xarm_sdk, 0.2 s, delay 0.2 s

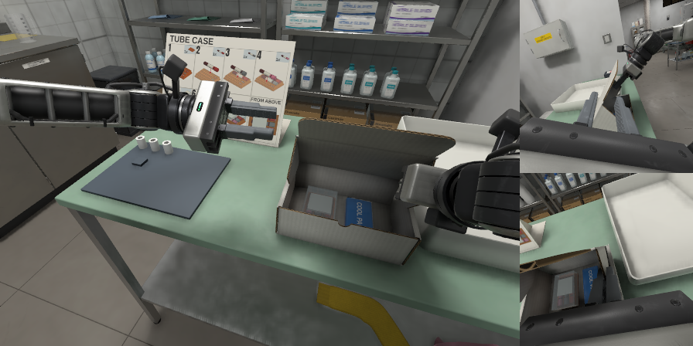R 458 -168 141, 75 -7 -65, -11 -99 -3, 2. L 467 89 226, 7 -100 -3, -88 -4 -47, 30. Base. Head 13 39. Camera 123 20 411, 75 18 -64, 23 -97 0
right.set_servo_cartesian([457.8, -167.9, 140.5, -177.3, -49.1, -8.6])
right.set_gripper_position(17)
left.set_servo_cartesian([467.4, 89.3, 226.2, -94.2, -62.2, -172.4])
left.set_gripper_position(234)
base.move(0.0, 0.0, 0.0)
head.move(13.4, 39.5)

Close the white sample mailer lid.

right.set_servo_cartesian([458.1, -168.0, 139.6, -177.3, -48.8, -8.7])
right.set_gripper_position(1)
left.set_servo_cartesian([462.9, 73.4, 232.5, -82.3, -52.9, -193.7])
head.move(13.6, 39.4)
